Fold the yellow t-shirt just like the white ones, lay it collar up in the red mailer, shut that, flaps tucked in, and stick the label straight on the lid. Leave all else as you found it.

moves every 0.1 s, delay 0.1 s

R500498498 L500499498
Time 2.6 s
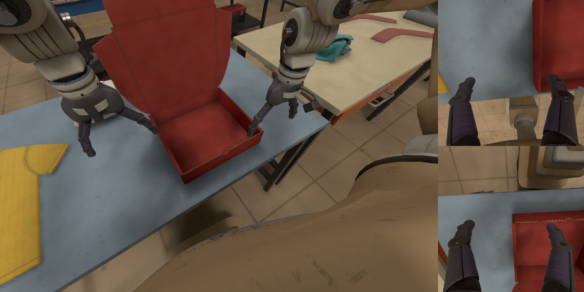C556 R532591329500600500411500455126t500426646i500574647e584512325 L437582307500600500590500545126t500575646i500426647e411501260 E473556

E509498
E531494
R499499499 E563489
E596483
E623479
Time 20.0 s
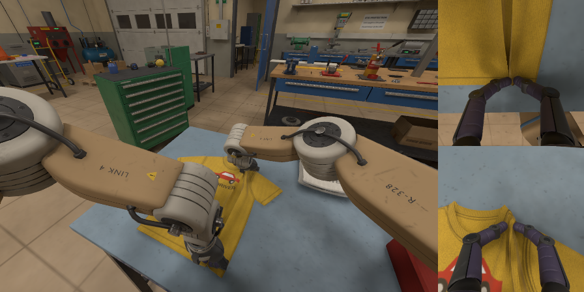C535 R526625382526577559592500460011t500486644i500513645e543546308 L487625294504600508592500460002t500512643i500493642e439526284 E490535

Rt500497502i500503502 Li500496502
Rt500498501i500501501 Lt500502501i500496502
Rt500502499i500494498 Lt500503501i500494502
Rt500506498i500489496 Lt500504501i500493502
Rt500507498i500489496 Lt500503501i500497502
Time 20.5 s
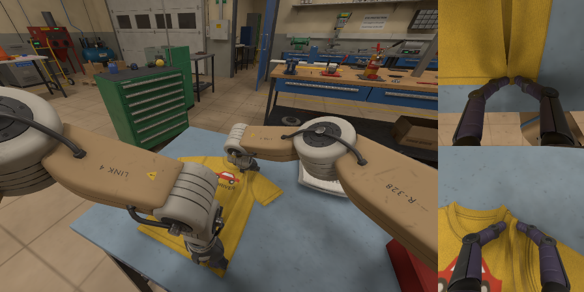C535 R526625383525577559592500460013t500484645i500514645e543546308 L487625294504600508592500460008t500514645i500489645e439526284 E490535

Rt500510496i500485494 Li500497501
Rt500510496i500486494 Lt500497499i500504499
Rt500507498i500492497 Lt500492497i500511496
Rt500508498i500491497 Lt500487495i500518492
Rt500515493i500480490 Lt500482492i500525486
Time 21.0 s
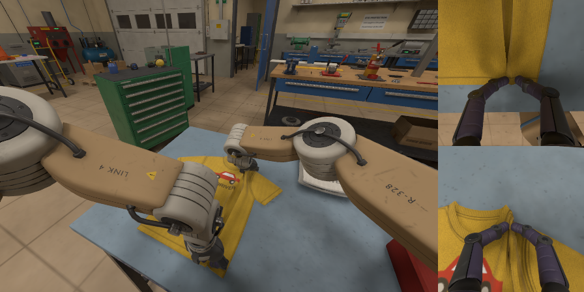C535 R526625382525577559592500460001t500490644i500507643e543546308 L487625294504600508592500460000t500511643i500494643e439526284 E490535

Rt500520490i500474485 Lt500482491i500525485
Rt500520489i500473484 Lt500482491i500526485
Lt500482491
Rt500520489i500473484 Li500526484
Lt500481490
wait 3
R499496499 L498497500
R498494500501500501500 L497494500
R496492500502500503500 L496492500500500501500
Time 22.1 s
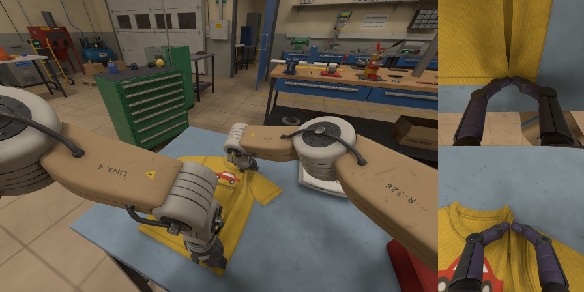C535 R525624383525577559592501460000t500490644i500507644e543546308 L486624294504600508592500460000t500510644i500494643e438526284 E490535

R496490500502500503500 L495491501
R496489500501500503500 L495490501501500501500
R495489501501500503500 L495490501
R495489501501500503500 L495490501500500501500
R495490500501500503500 L495491501500500501500
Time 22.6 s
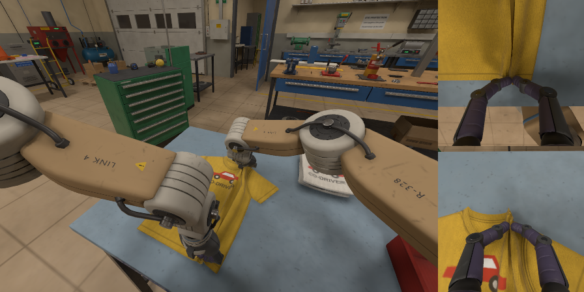C535 R522619384520576561591508460000t500490644i500507644e545542309 L484619295502600509592502460000t500510644i500494643e436522283 E490535

R496491500501500503500 L495492500501500501500
R497493500501500502500 L496493500
R499495499 L498495500500500501500
hold
hold
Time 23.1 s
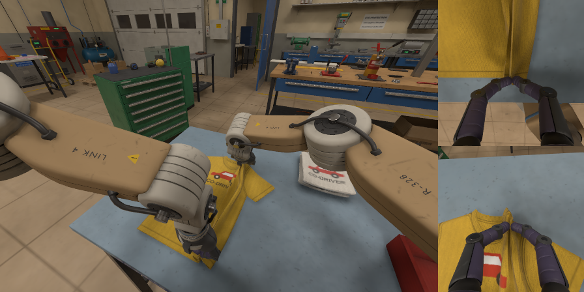C535 R521617384518576562591510460000t500490644i500507644e546541309 L482617296500600509592504460000t500510644i500494643e436520283 E490535

hold
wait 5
R497495500501500501500 L497496500
R494492501502500502500 L494492501
R493489501502500503500 L492490501501500501500
R492489501501500504500 L492489502
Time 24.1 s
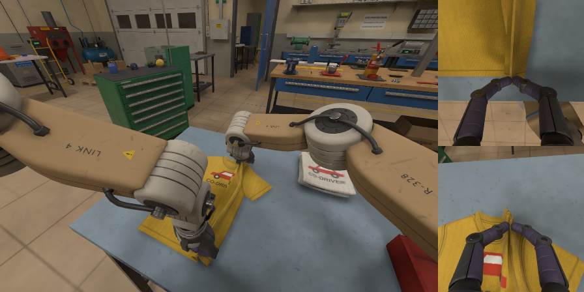C535 R519614385516576563591514461000t500490644i500507643e546540309 L480614296500600510592504460000t500510644i500494643e434518282 E490535

R492488502501500504500 L491488503
R492487503502500504500 L490488503500500501500
R491486503503500505500 L489487502500500502500
R490485503503500505500 L489486503501500502500
R490486502502500505500 L489486503501500502500
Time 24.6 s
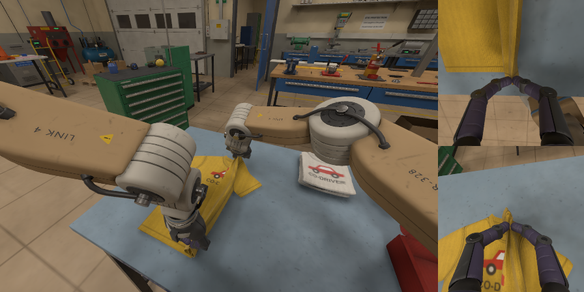C535 R514608388510574566589522461000t500490644i500507643e546537309 L475608299497599511591507460000t500510644i500494643e430514281 E490535

R489485503502500505500 L488485504
R489484504502500505500 L489484503500500502500
R488483504503500505500 L488484503501500502500
R488483503503500506500 L488483504
R488483503503500506500 L487483504501500502500
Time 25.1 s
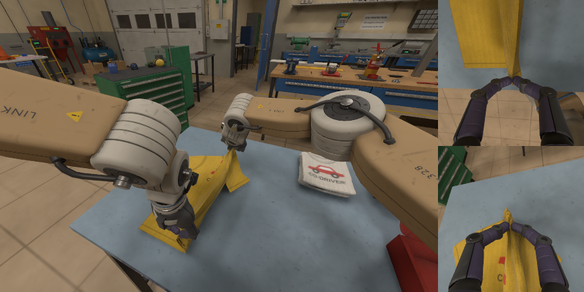C535 R507599391502572569586534462000t500490644i500507643e546534308 L468599302495599512591510460000t500510644i500494643e425508278 E490535

R489483504502500506500 L487483504
R489483504502500505500 L488484504500500502500
R488483504503500505500 L488484504
R489483504503500505500 L488484503501500502500
R489484503502500505500 L488484503
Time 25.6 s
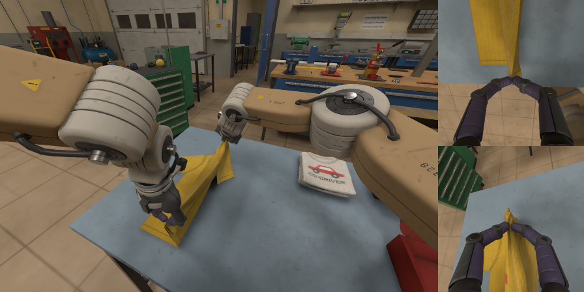C535 R501591394496569572583543464000t500490644i500506643e544531307 L462592304492599513591513460000t500510644i500494643e421503275 E490535

R490485502502500505500 L489485503
R490484503503500505500 L489485503500500501500e498488491
R490485503503500505500 L490485503501500502500e502484488
R491486502502500504500 L491486503e501488491
R492487502502499504500 L491487502500500501500
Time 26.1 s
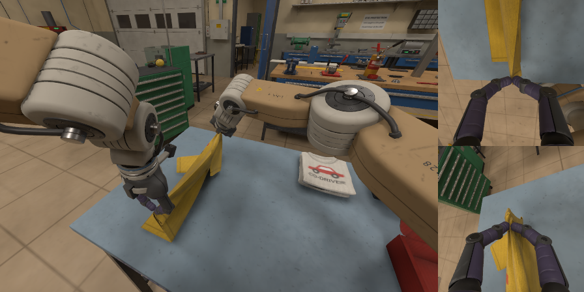C535 R495584396490565575578552466000t500490644i500506643e542530306 L456584307490598514590515460000t500510644i500494643e419496270 E490535

R492488502502499504500 L491488502500500501500
R494489502501500503500 L493489502
R494490501501500503500 L494490502501500501500
R495491500502500503500 L494491501
R497494499 L496494500500500501500
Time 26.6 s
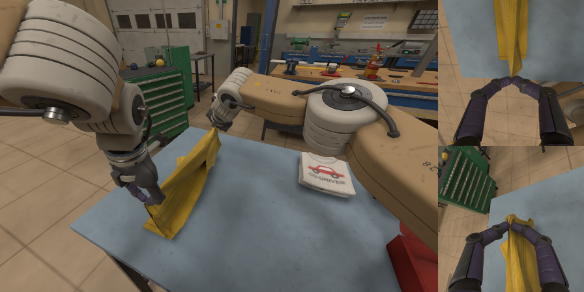C535 R492579398486563576575557467000t500490644i500506643e541529306 L452579308489598515590517460000t500510644i500494643e418494267 E490535

hold
hold
hold
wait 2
R502499498
hold
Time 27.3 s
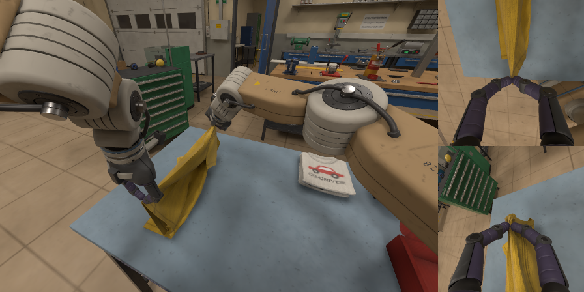C535 R491579398486562577575557468000t500490644i500506643e541529306 L452579309488598515590517460000t500510644i500494643e418494267 E490535

hold
hold
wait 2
R504494494499501501500 L499495497501500500500
R507490490498502501500 L497490495
R509487488498502501500 L496488493502500500500
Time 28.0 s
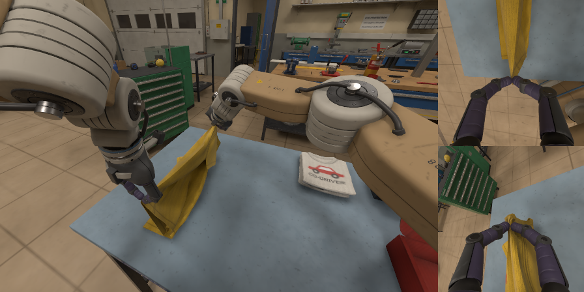C535 R493577396486563576574558466000t500490644i500506643e543527306 L451577308488598516590518460000t500510644i500494643e417493265 E490535

R508488487498502502500 L495488493
R509487486498502502500 L495488493501500500500
R510486486498503501500 L495487494501500500500
R510486485498503501500 L495486494502500500500
R510486484498503502500 L495486493502500500500e496491487
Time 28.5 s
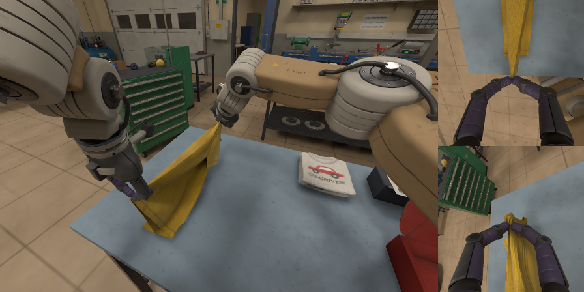C535 R497571389488565575571558461000t500490644i500506643e550521306 L448571305488597519590519461000t500510644i500494643e413489261 E490535

R510485483497503502500 L495485492502500500500e497489484
R510485483497503502500 L494485492502500500500e496491486
R511484482497503502500 L494484493502500500500e494493488
R511484481497503502500 L494485493502501500500e494494489
R512484480497503502500e509486495 L494485493502501500500
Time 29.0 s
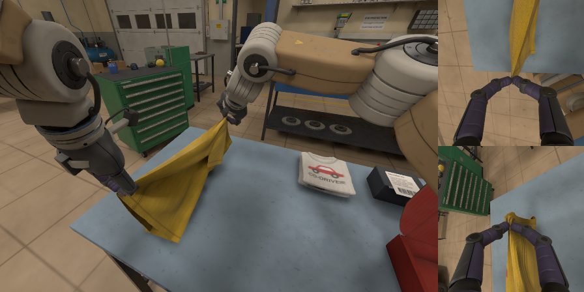C535 R503563380489568572566560454000t500490644i500506643e558515304 L445563302489597523590520461000t500510644i500494643e410484253 E490535

R512484479496504502500e510482491 L494484492502500500500
R512483478496504502500e508481490 L494484492502500500500
R512484479497504502500e509481489 L494484493503500500500
R511484478497504502500e509480487 L494484493503500500500
R511484477496504503500e509478485 L495485493502500500500
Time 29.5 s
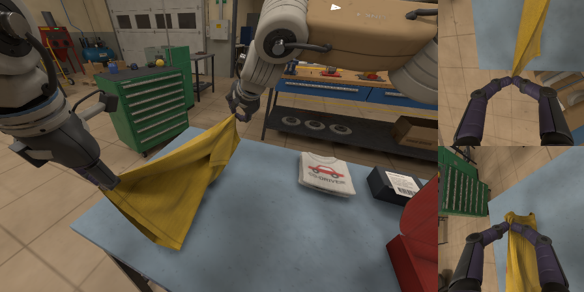C535 R509555369490571570560560447000t500490644i500506643e564504299 L442555299489595528590521462000t500510644i500494643e406481245 E490535

R512484476496504503500e509477483 L495485493502500500500
R512484476496504502500e508478482 L495484494503500500500
R511484475496504502500e507479480 L494485494503501500500
R511485475496503502500e507479479 L495486494503501500500
R511486475496503502500e508482480 L495486494502500500500
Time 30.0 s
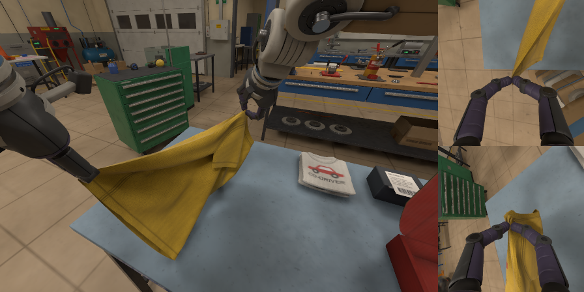C535 R516546355492575565552559438000t500490644i500506643e570491288 L439546296490594533589523462000t500510644i500494643e402479239 E490535

R511486475496504503500e508484480 L496486494502500500500
R510486475496504503500e507486481 L496487494503500500500
R510486475496504502500e508489484 L496487494503500500500
R509488475496504502500e508493487 L497488495503500500500
R509488475496504503500 L497489496
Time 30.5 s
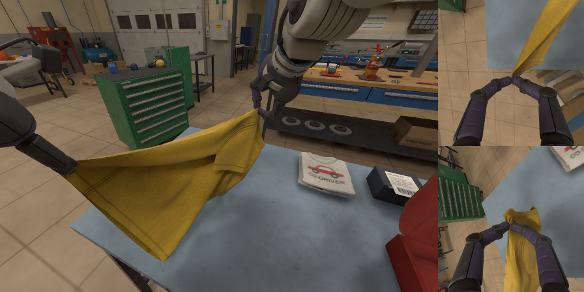C535 R521540342492579561544558431000t500490644i500506643e575484278 L436540294490592538590525463000t500510644i500494643e400478233 E490535

R509489476497504502500 L497489496502500500500
R509489476497504502500 L498489496503501500500
R507490476496504502500e507493485 L498491495503501500500
R507491476496503502500e506491481 L498491496503500500500
R507491477497503502500e507493483 L498492496502500500500
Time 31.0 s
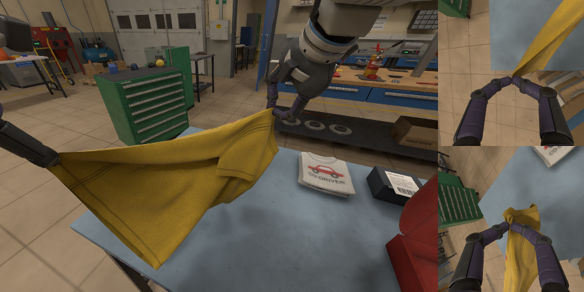C535 R526535329492582557537555425000t500490644i500506643e580481269 L435535292491590542589526463000t500510644i500494643e399478229 E490535

R507492478497503502500 L499493496502500500500e498501500
R506493479497503502500 L499493497502500500500e497502501
R506494479497503502500 L499494498502500500500e497501500
R505494479497503502500 L500495497502500500500e498501500
R504495480497503502500 L500495496502500500500e498501500
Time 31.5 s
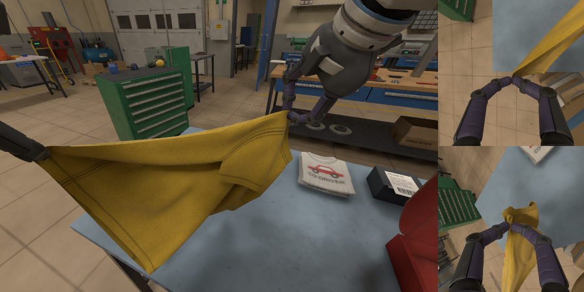C535 R528532319492584554531553421000t500490644i500506643e584479263 L435533291491589545589527464000t500510644i500494643e397478228 E490535

R504495481497503502500 L500495497502501500500e498501500
R504496482498503501500 L500496498502500500500e498500500
R504497483498502501500 L500497498502500500500e498500500
R503497484498502501500e504501499 L500497497e498501500
R503497485498502501500e503502501 L501498497501500500500
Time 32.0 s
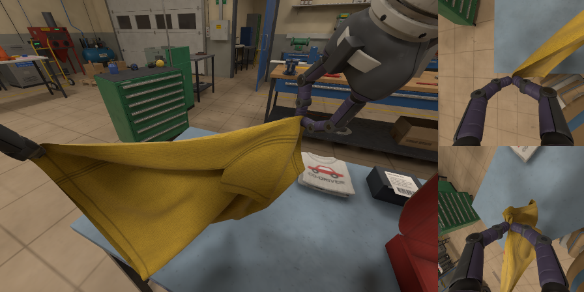C535 R530531310492586551525551418000t500490644i500506643e587479259 L434531291492587548589528464000t500510644i500494643e396478227 E490535

R503498488498502501500e503502501 L501498498502500500500
R502499492
hold
hold
hold
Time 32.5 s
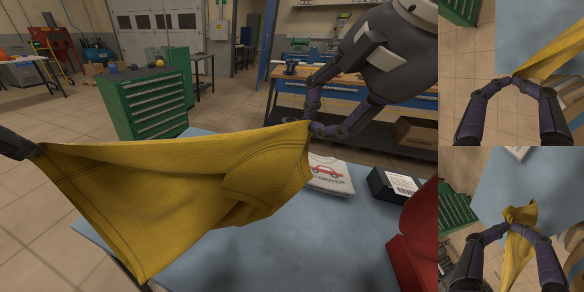C535 R531531307492586550523550417000t500490644i500506643e588479259 L435531291492586550589529465000t500510644i500494643e395479227 E490535

hold
hold
R499498499
hold
hold
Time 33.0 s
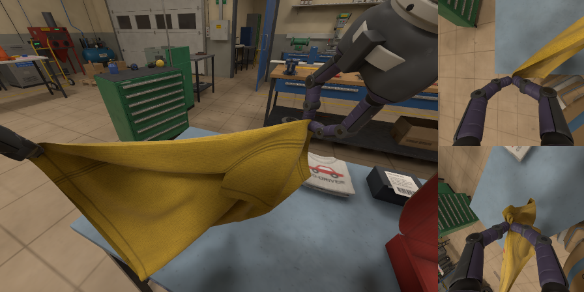C535 R531531307492586550523550417000t500490644i500506643e588479259 L435531291492586550589529465000t500510644i500494643e395479227 E490535

R500499499
hold
hold
B499501498
B497505490
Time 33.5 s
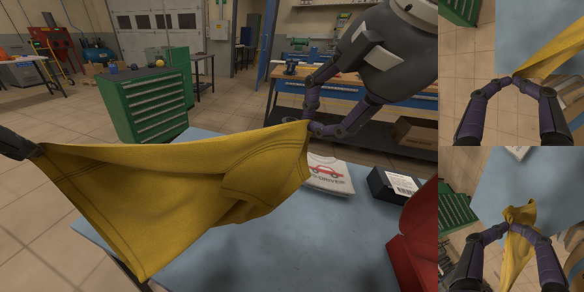C535 R530531307492586550523550417000t500490644i500506643e588479259 L435531291492587549589529465000t500510644i500494643e395478227 E490535

B494510477
B490516463
L498499497 B487521451
R498498498500500500500 B485526441
R499499499 B483530432
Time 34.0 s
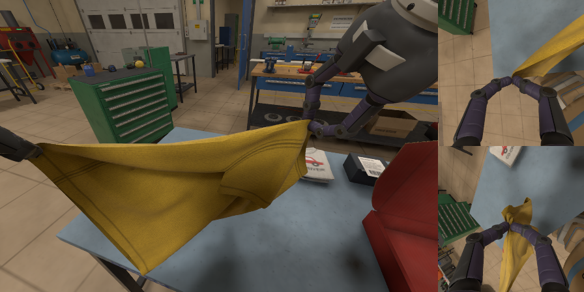C535 R530531307492587549523550417000t500490644i500506643e588479263 L434531290492586550589529465000t500510644i500494643e396479225 E490535

B482532428
B481534425
B481533426
B482532429
B484528437
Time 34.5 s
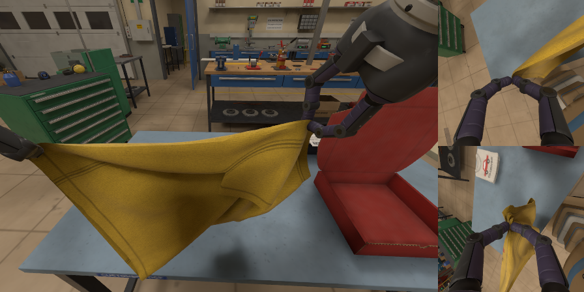C535 R530531307492586550523550417000t500490644i500506643e588479260 L435531291492586550589529465000t500510644i500494643e395479227 E490535

B486524446
B488519458
B492514470
B496507484
hold
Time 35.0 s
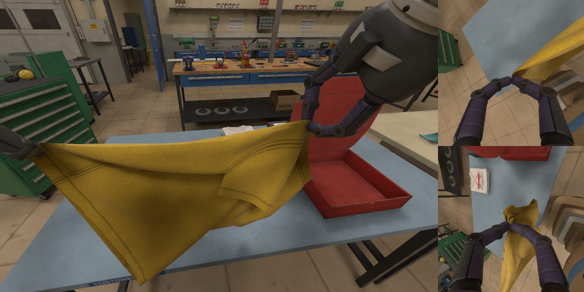C535 R530531307492587549523550417000t500490644i500506643e588479260 L435531291492586550589528465000t500510644i500494643e396479227 E490535

hold
hold
hold
hold
hold
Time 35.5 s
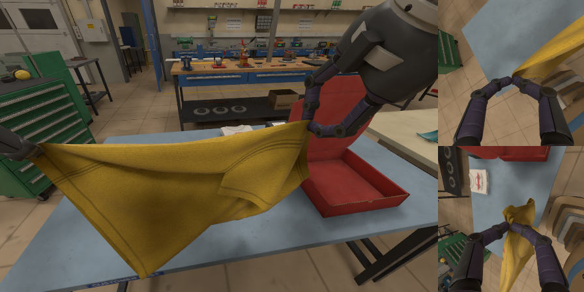C535 R530531307492587549523550417000t500490644i500506643e588479259 L435531290492586550589529465000t500510644i500494643e395479227 E490535

hold
hold
E503506
E515527
E530552
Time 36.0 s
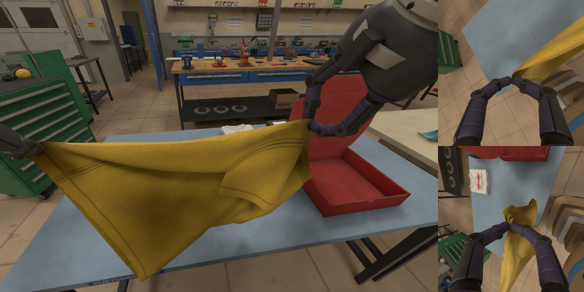C538 R533529306493587550521550416000t500490644i500506643e589478257 L437529293493586550588529462000t500510644i500494643e395477230 E492538

E539566
E534558
hold
hold
hold
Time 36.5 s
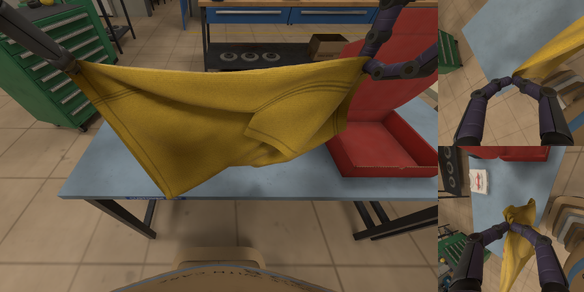C552 R543524302500587550509550414000t500490644i500506643e592473246 L446524302500586550582529450000t500510644i500494643e397472246 E500552

hold
hold
hold
hold
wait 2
R500504500 L500504501
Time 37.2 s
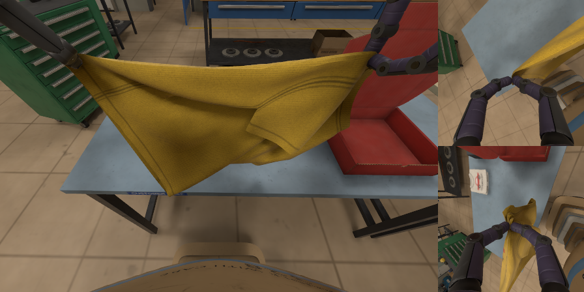C552 R544524302500587550509550414000t500490644i500506643e592473246 L446524302500586550582529450000t500510644i500494643e397472246 E500552

R500509502 L500509503
R500511504 L500511504
R500511504 L500511504
R500512504 L500511505
R500512505 L500512505
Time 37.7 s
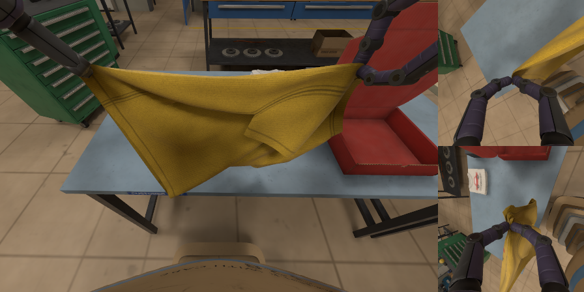C552 R544530304500587550509550414000t500490644i500506643e593474250 L446530305500587550582529450000t500510644i500494643e396473250 E500552

R500513506 L500512506
R500513507 L500513507
R501513507 L500513508
R500513507501500500500 L500513508
R500514508 L500514508501500500500
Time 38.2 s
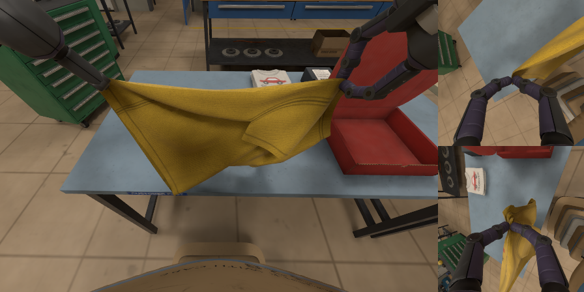C552 R544538309501587550509550414000t500490644i500506643e594477256 L447537309500587550582529450000t500510644i500494643e396476256 E500552

R500515508 L500515509
R500515509 L500515510
R500515509501500500500 L500515510
R500516510e498505510 L500516510501500500500
R500516510 L500516511
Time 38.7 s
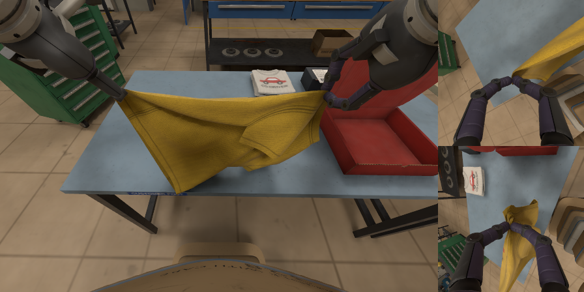C552 R544547314501586551509551414000t500490644i500506643e593480262 L447546315500586551582529451000t500510644i500494643e396479263 E500552

R501517511 L500517512
R501517512501500500500 L500517512501500500500e502506513
R500517512 L500517512
R500517511 L500517513
R500517512501500500500 L500517513
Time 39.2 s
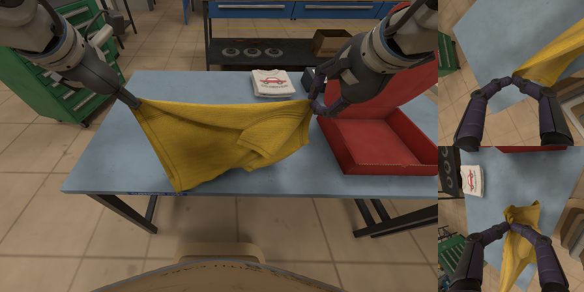C552 R544557321501586551509551415000t500490644i500506643e592484270 L447557323500586551582530451000t500510644i500494643e398483271 E500552

R501518514 L500517514502501500500
R501518514501500500500 L500517514
R500517514 L500518514
R500517514502500500500 L500517515
R500518514 L500517515
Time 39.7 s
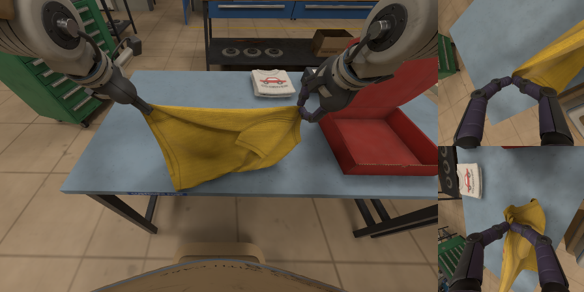C552 R544567330501585552509552415000t500490644i500506643e590490278 L447567331500585552582530451000t500510644i500494643e400489279 E500552

R500517515 L500517515501500499500
R500517516 L500518516
R501517517 L500518517502500500500
R501517517501500501500e497513511 L500517517
R501518516 L500517517
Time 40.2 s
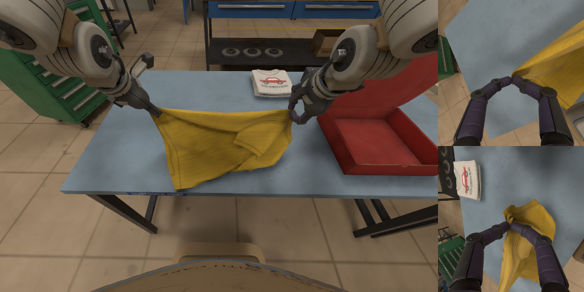C552 R545579340501585553509553416000t500490644i500506643e589497284 L447578342500584554582531452000t500510644i500494643e402497286 E500552

R500516516502500500500 L499516516e505512510
R499516517 L500516517
R500516517 L500515517
R500515517 L500515517502500500500
R501514518 L500515517
